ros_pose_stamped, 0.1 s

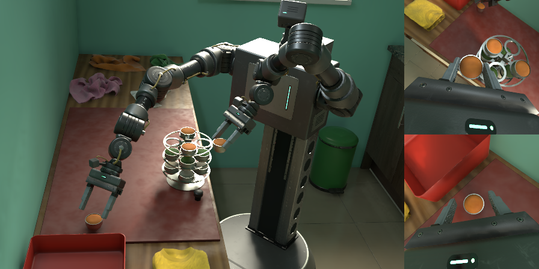R 856 -167 76, 69 15 -71, 21 -98 0, 73. L 439 5 223, 67 -24 -70, -34 -94 0, 51. Base. Camera 1662 794 1083, -71 -50 -50, -61 79 8
right_pose: {position: {x: 0.8565, y: -0.1667, z: 0.0755}, orientation: {x: -0.919, y: -0.099, z: -0.379, w: 0.040}}
right_gripper: {position: 0.0734}
left_pose: {position: {x: 0.4393, y: 0.0045, z: 0.2231}, orientation: {x: 0.909, y: -0.162, z: 0.379, w: 0.065}}
left_gripper: {position: 0.0515}
base: {forward: 0.0000, left: 0.0000, turn_left: 0.000}

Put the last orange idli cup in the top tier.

right_pose: {position: {x: 0.8565, y: -0.1665, z: 0.0755}, orientation: {x: -0.919, y: -0.099, z: -0.379, w: 0.039}}
left_pose: {position: {x: 0.4046, y: -0.0365, z: 0.2381}, orientation: {x: 0.904, y: -0.193, z: 0.373, w: 0.080}}
left_gripper: {position: 0.0430}
